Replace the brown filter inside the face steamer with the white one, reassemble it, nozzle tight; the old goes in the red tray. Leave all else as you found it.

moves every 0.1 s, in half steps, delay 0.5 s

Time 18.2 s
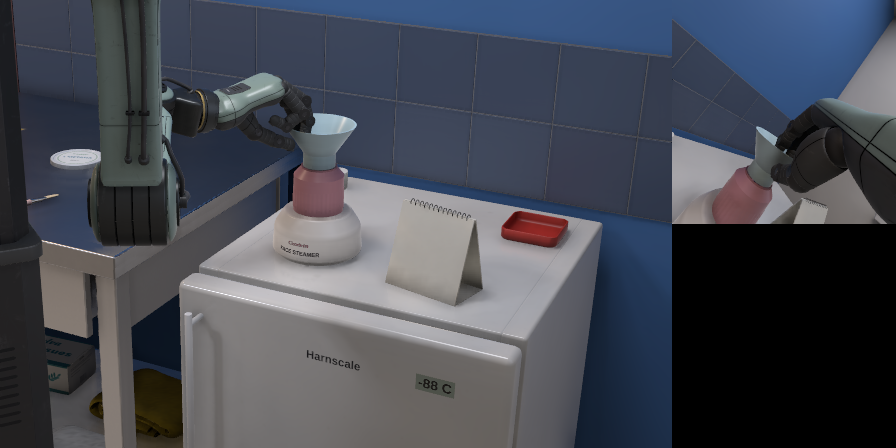C522 R485629667561571536561430536008t520542649i531569651m508570650r487548580e443613546

R500490500t502523490i497490495m499491494r500500496
R500476500t503525490i497488495m499489494
R500464500t503523491r500500497
R500460500r500500497
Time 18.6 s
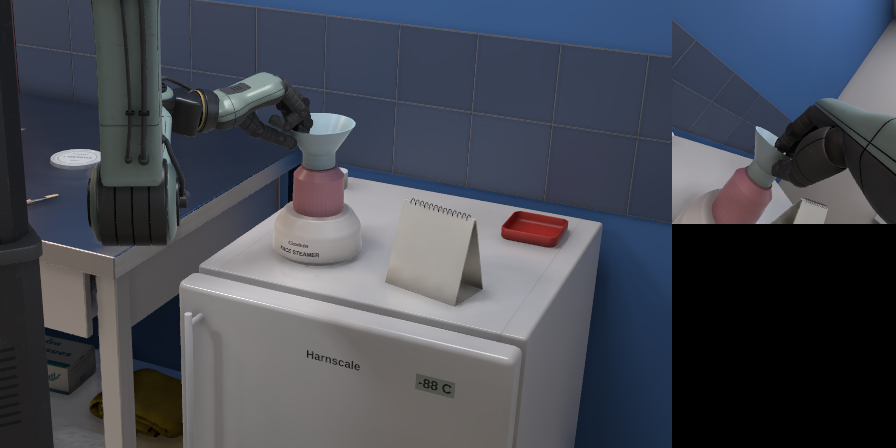C522 R485628667561571536561429536001t520545650i532564650m508565651r487548580e443613546

R500466500r500500497
R500476500r500501497
R500486500501500498500r500501497
hold
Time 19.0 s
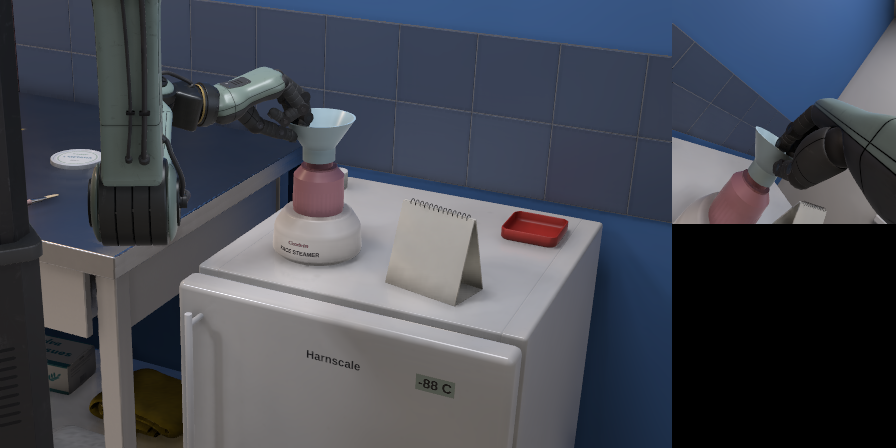C522 R485625667560571536561430537000t519547648i531564650m508565649r487548576e443613546

Rr500501497
hold
R499500504
R499496516500496500500r500502499
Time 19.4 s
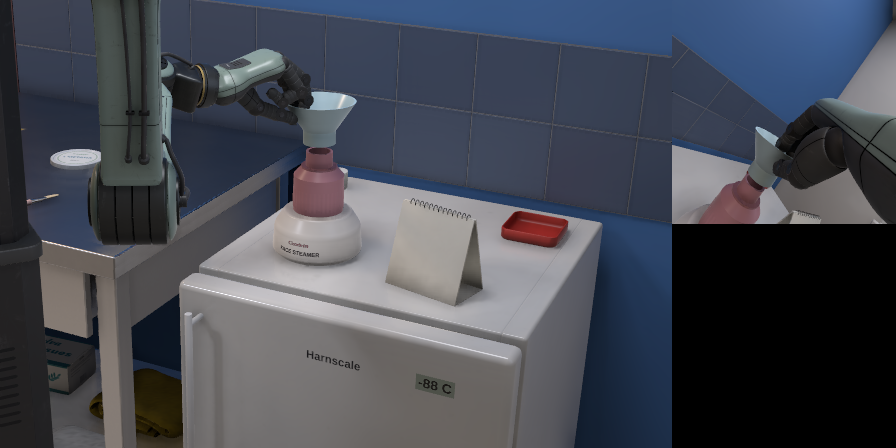C522 R485619667561571536561430537000t519547648i530564650m508565649r487549572e443613547

R498494533500494500500
R498500556502492501500
R497510572502490501500
R497528577499486502500
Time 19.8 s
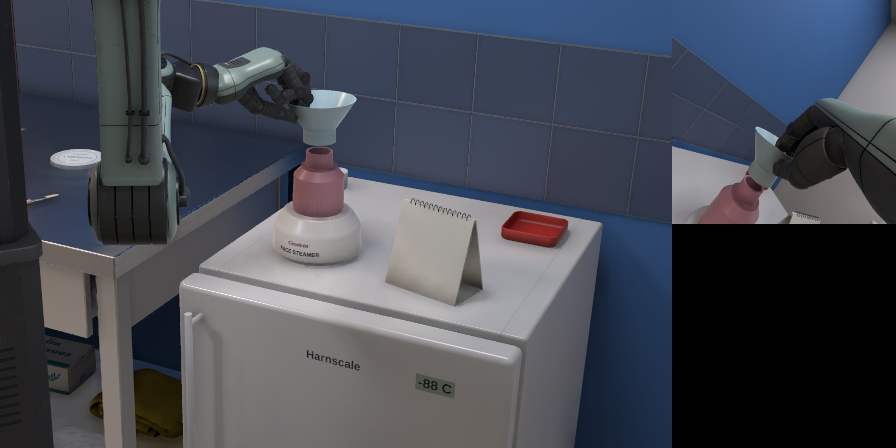C522 R485619667561571536561429536000t519547648i530564650m508565649r487550568e443613547

R499550573499484502500
R499570558502484501500
R499584546502486501500
R499592537501486502500
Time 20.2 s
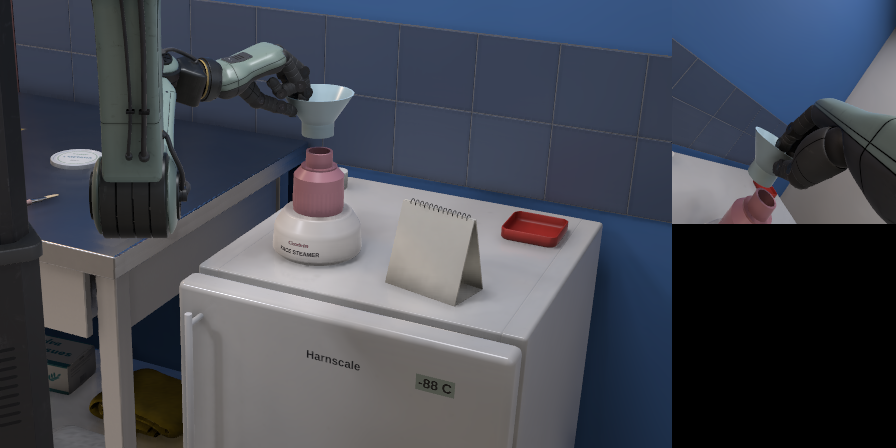C522 R484618676559571539559429539000t519547648i530564650m508565649r486552568e443613552

R500594535501486502500
R498594533501486502500
R499592531501486502500
R499582525499488502500
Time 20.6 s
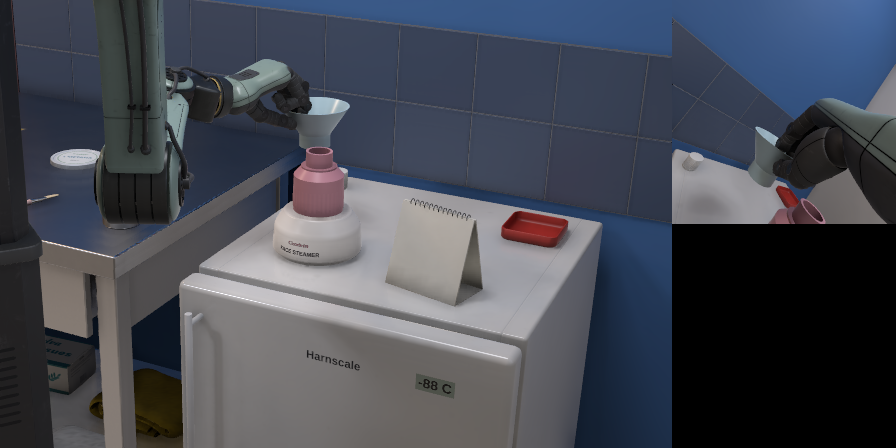C522 R484631691554571545555430545000t519547648i530564650m508565649r486552568e442612562

R499570518500492500500
R500552508500496500500
R499536502
R500518500
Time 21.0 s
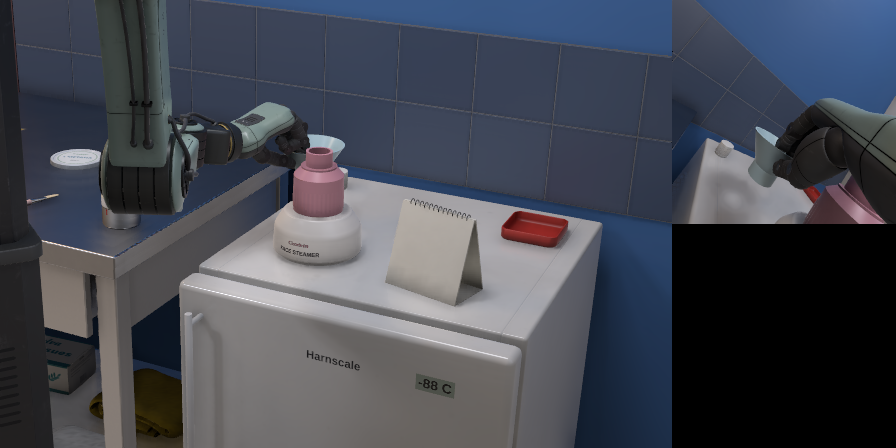C522 R483651700548571551551430550000t519547648i530564650m508565649r486552568e443612568

hold
hold
Rt503517494i498491497m499492497
Rt501506498i499497499m500497499
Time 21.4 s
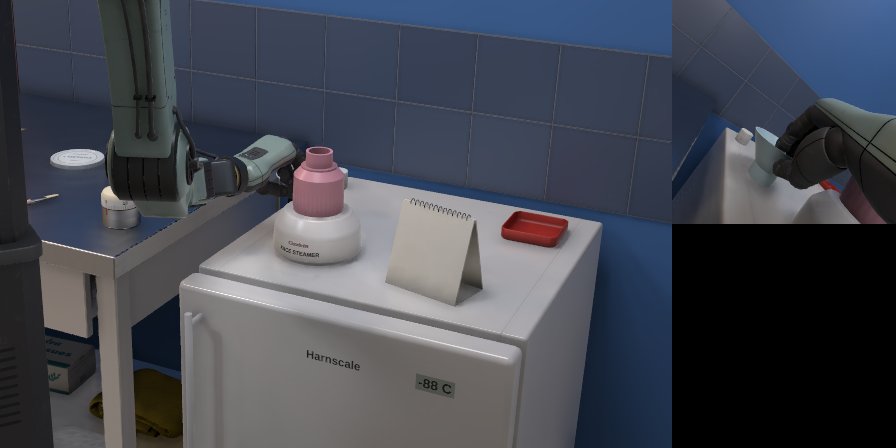C522 R483665703546571553548430552000t519547648i530564650m508565649r486552568e443610575

Rt500499500i500501500m500500499
Rm500501500
Ri500501500
Rt500500499m500501500
Rt500498500i500503500m500503500
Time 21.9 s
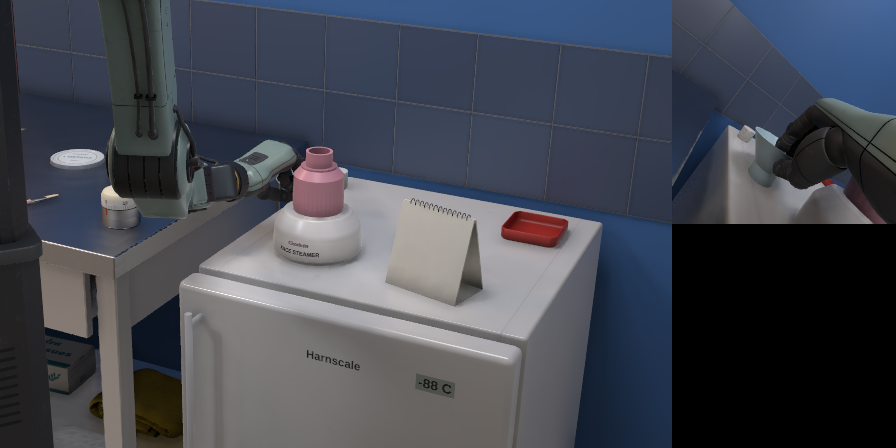C522 R483666703546571553548430552000t519547648i530564650m508565649r486552568e443610576

R501498498t500493500i500509500m500508500r500498503
R495488494t500489501i500512500m500510500r500497507
R491478489t500488500i500512500m500511500r500497508
R488470486t500488500i500511500m500511500r500499507
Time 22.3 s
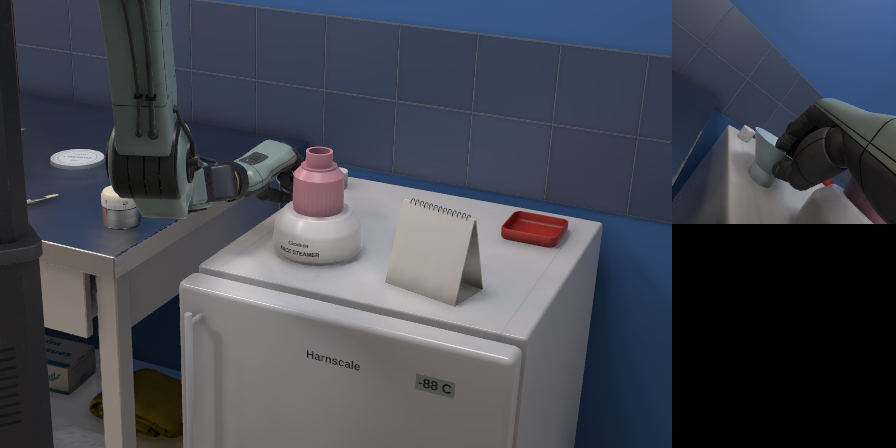C522 R483666703546571553548430553002t519545648i531566650m508567650r486552568e443610576

R486466483499500502500t500489500i500510500m500511500r500499505
R486462483499504504500t500489500i500511500m500511500r500500503
R491460483498508506500t500489500i500511500m500510500
R501456484496516511500t500489500i500511500m500510500r500500501
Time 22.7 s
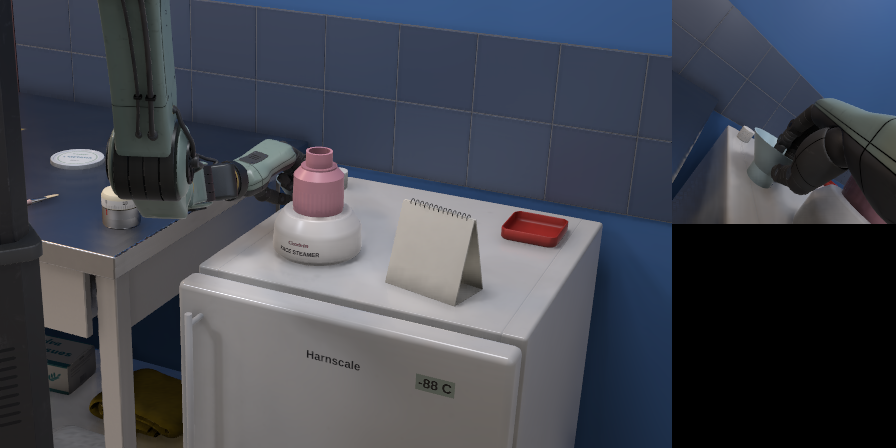C522 R483665703546571553548430553017t519539648i530574650m508574649r487550571e443610575

R510456482493524517500t500489500i500510500m500511500
R514452483491528522500t501489500i500510500m500511500
R517450480490532526500t501489500i500511500m500511500
R519452479487534528500t500489500i500511500m500510500
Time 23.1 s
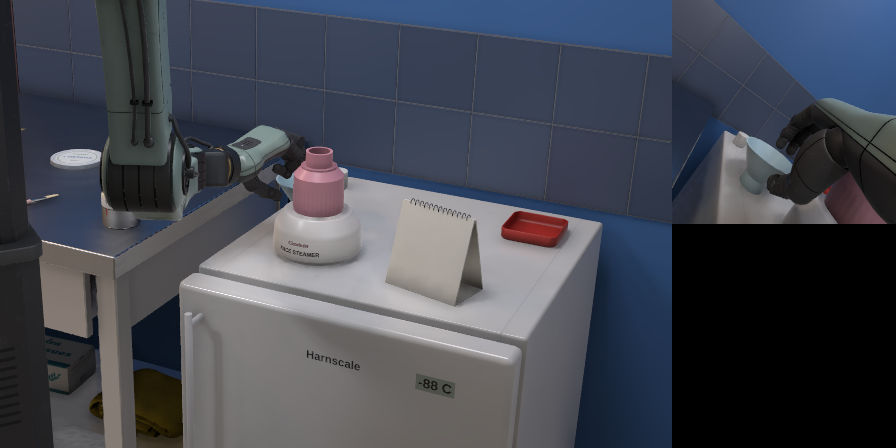C522 R480658699545572552550431552045t519524648i530588650m508589649r487548579e443611568

R522452477487536528500t500489500i500511500m500510500
R524454476487536529500m500507500
R527458475487536529500
R528464471487536528500
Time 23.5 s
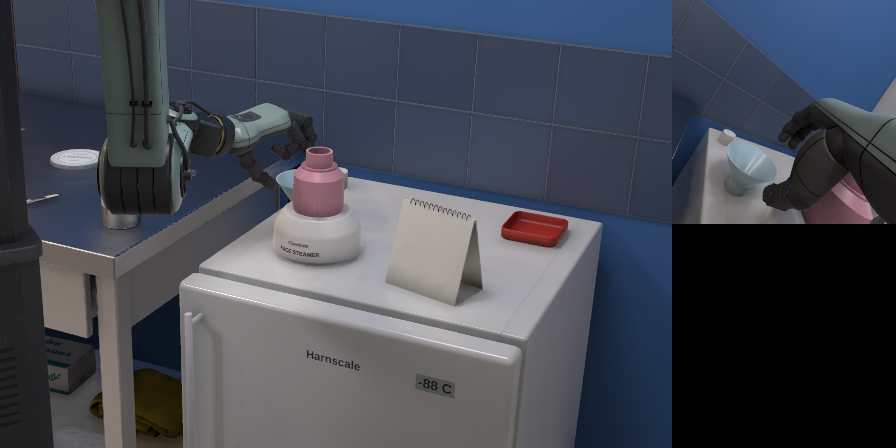C522 R481648695543580542566441546073t519510648i530602650m509603650r487548580e442612568

R529472467487536528500
R531478466487536528500
R531484466486534525500
R531488468489528522500
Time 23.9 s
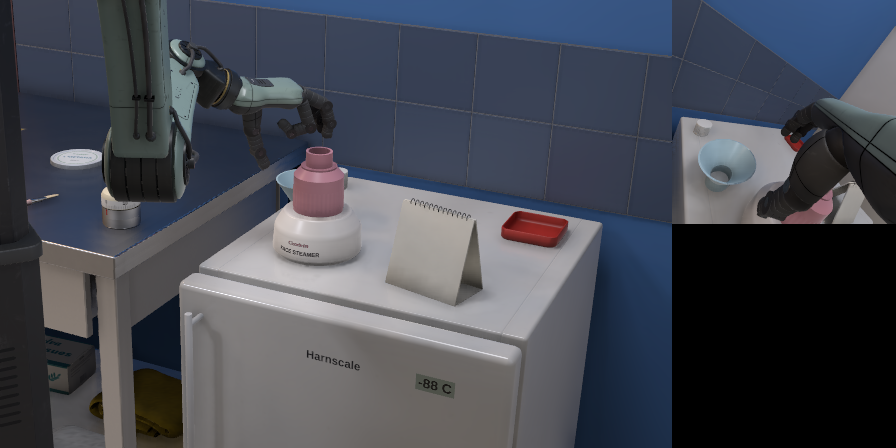C522 R485638689532591524587461530100t519497649i531616650m509615650r487548580e442610576

R528492471490524518500
R522494477492520512500
R514498483495514509500
R507500490496508505500
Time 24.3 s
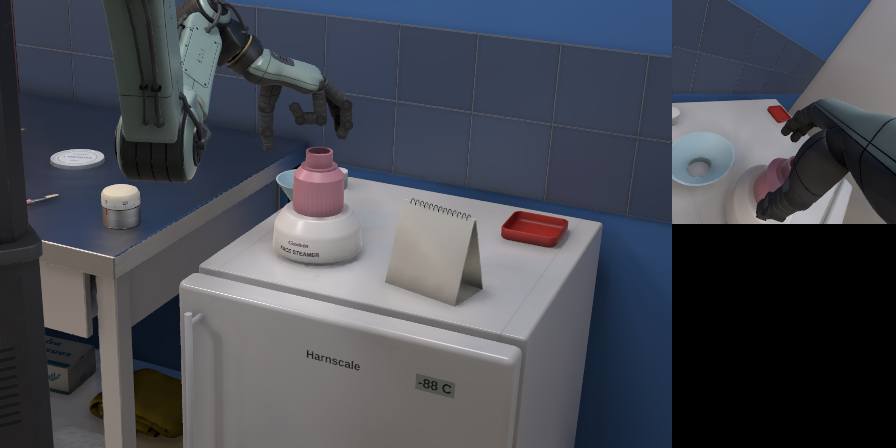C522 R490633681516598510598483508102t519496648i531617650m509616650r487548580e445607587

hold
hold
R500500500500500500500
R502502501t500503500i500499500m500498500
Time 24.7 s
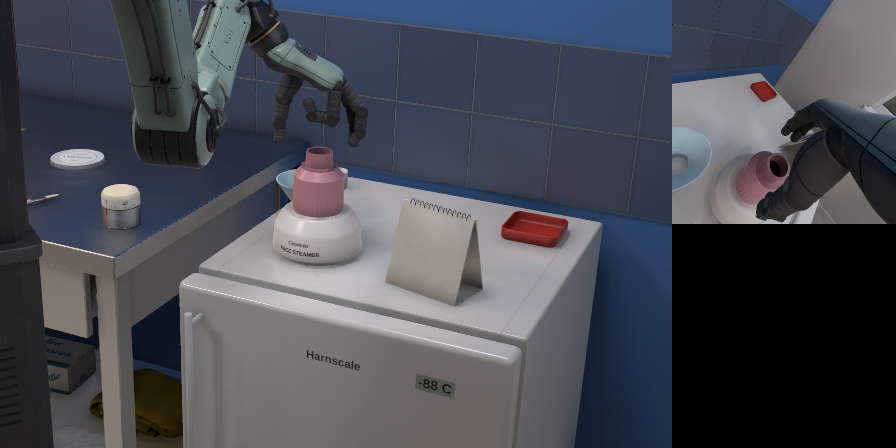C522 R495631675503600501600497491102t520496648i531617650m509616650r487548580e449604593

R502516501500506500500t500502500m500499500
R501532498500510500500t500508501i500497500m500496500r500500499
R501546498500514500500t500502500i500499500m500498500r500501500
R500554500500516500500t500501500r500500501
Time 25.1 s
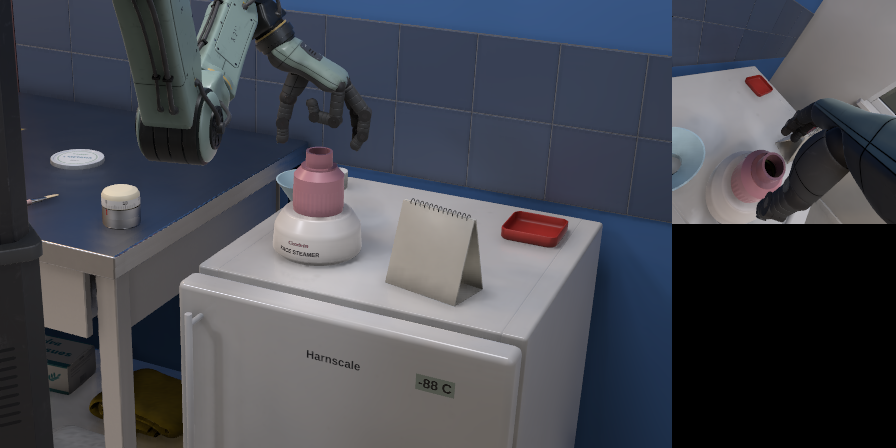C522 R496631673500600500599500487102t520496648i531617650m509616650r487548580e450603594

R500552500500516500500t500498500i500499500r500500501
R498546499500516500500t500499500
R498538499500514500500
R500530500500510500500
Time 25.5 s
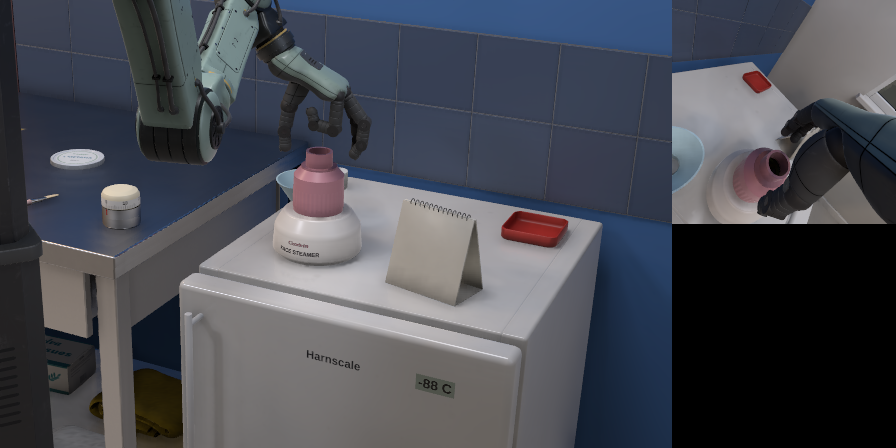C522 R496636673500600500598500482094t520501649i530614650m509614650r487548579e450603594

R500516500500506500500
hold
hold
hold
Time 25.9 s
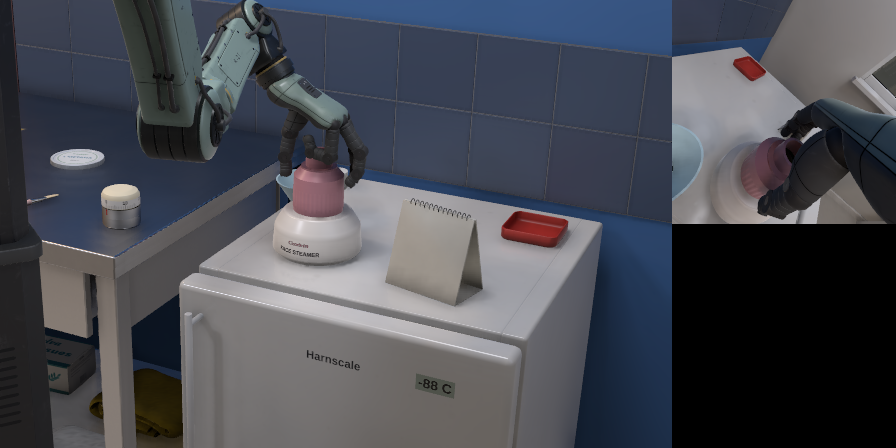C522 R496647673500600499595500470095t520500649i530613650m509613650r487549580e450603595

hold
Rt500503500i500498500m500496500
R502500501t500504500i500496500m500495500
R502500501502498501500t500504500i500496500m500495500
Rt500504500i500496500m500495500
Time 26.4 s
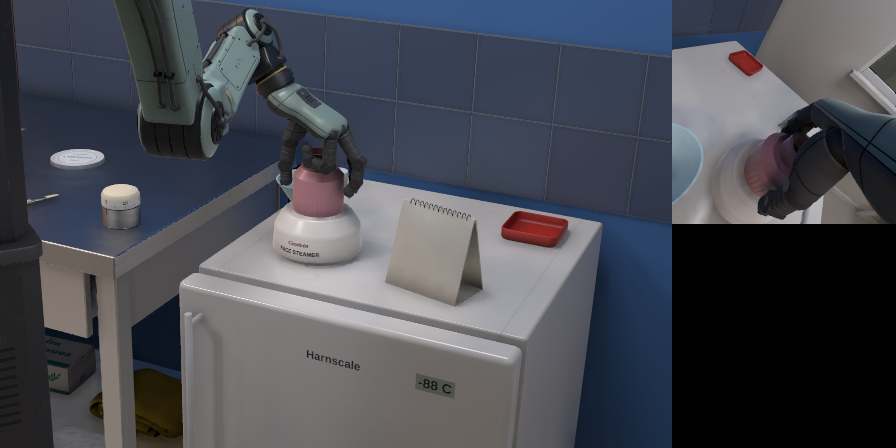C522 R496650673500600499594500466094t520500649i530613650m509613650r487549580e450603596

R500500500500498500500t500504500i500496500m500495500
Rt500504500i500496500m500495500
R500502500500498500500t500499500i500496500m500495500
Ri500496500m499500500
R501504498500498500500i500496500
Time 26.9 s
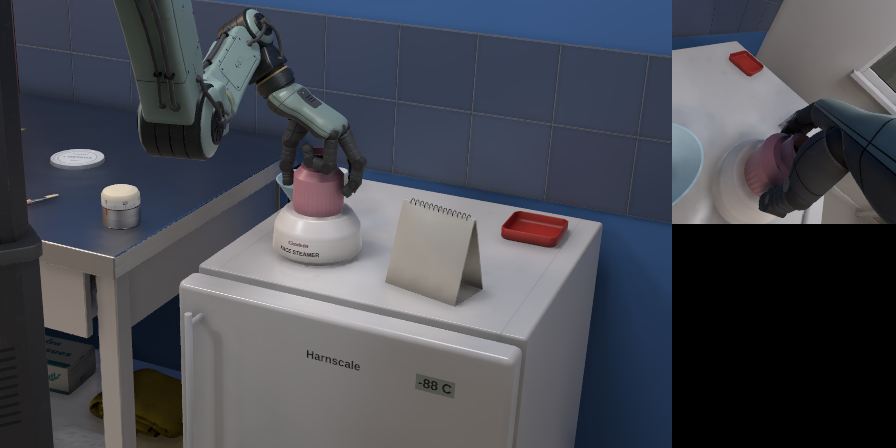C522 R496650673500600500594500467087t520503649i530609650m508608650r487549580e451603595

R498506499500496500500t500501500i501500500m500499500
R498506499500488500500t500516500i500494500m500492499r500500498
R498504499500478500500t501532497i499486499m500484497r500500496
R500504500500460500500t502542494i498479498m500480496
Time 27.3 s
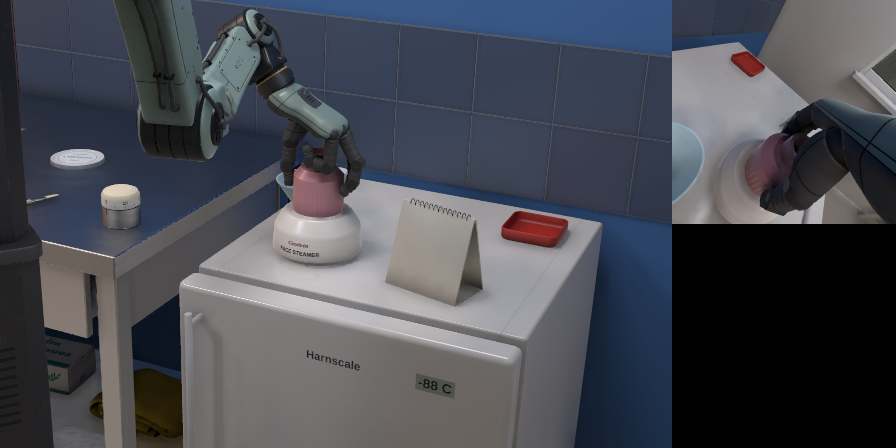C522 R496650673500600500595500468079t520506649i530605650m508604650r487549580e450603595

R500502500500442500500t500540494r500500496
R500500500500432500500t499542493i499477498m501478496r500500497
R500500500500426500500r500500497
R500498500502426501500r500501497
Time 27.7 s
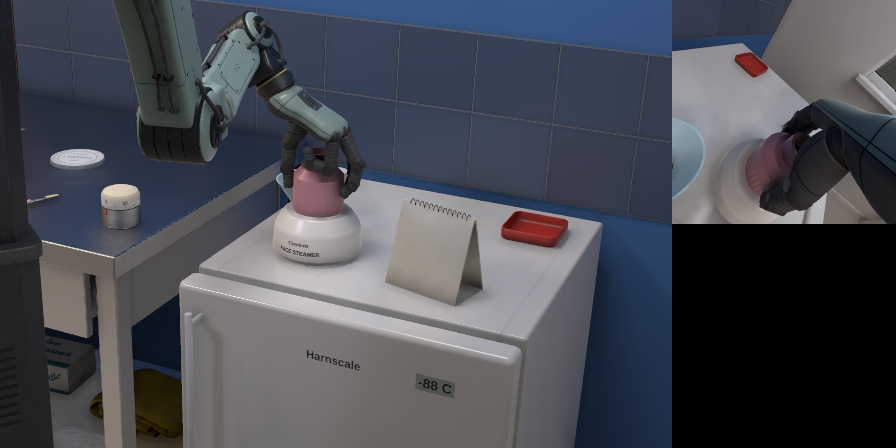C522 R496651673500600500596500472077t520507649i531603650m508603650r487549580e450604593

R501496498502430501500
R501494498501434498500r500501497
R501494498501438498500
R501492498502438501500r500501497
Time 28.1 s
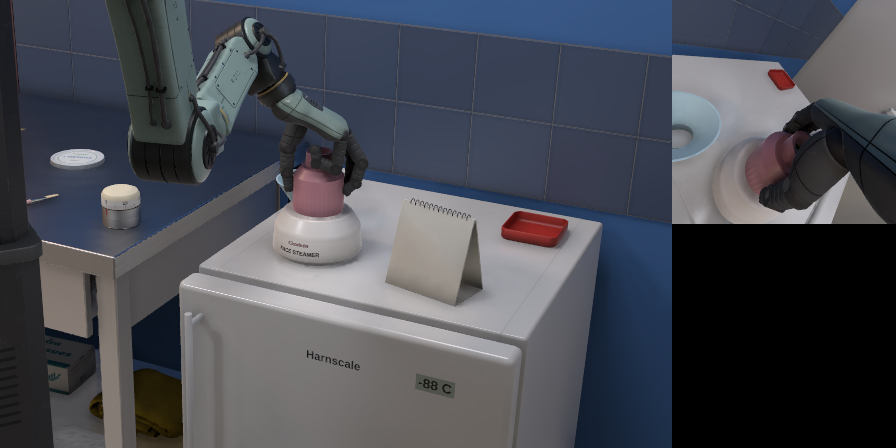C522 R496651673500600499599500511074t522509649i531602650m507602649r487549574e449608583

R501492498502438501500
R501492498502438501500
R501492498502440501500r500501499
R501492498500440500500
